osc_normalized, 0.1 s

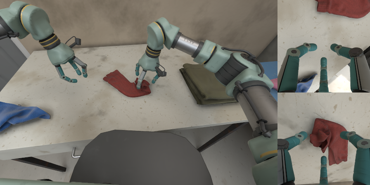R 533 4 843, -3 21 -98, -12 97 21, 90, tips 0 -53 146, 46 26 146, -46 26 147. L 491 297 897, 0 -26 -97, -1 -97 26, 39, tips 0 28 146, 24 -14 147, -24 -14 146. Base. Head 3 50. Camera 103 6 1261, 64 3 -77, 5 -100 0

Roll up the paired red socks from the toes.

[-0.002, 0.001, -0.039, 0.000, 0.000, 0.000, -0.27, 0.000, 0.000, 0.000, 0.000, 0.000, 0.000, 0.000, 0.000, 0.000, 0.000, 0.000, 0.000, 0.000, 0.000, 0.000, 0.45, 0.000, 0.000, 0.000, 0.000, 0.000, 0.000, 0.000, 0.000, 0.000, 0.000, 0.000, 0.000, 0.000, 0.000]
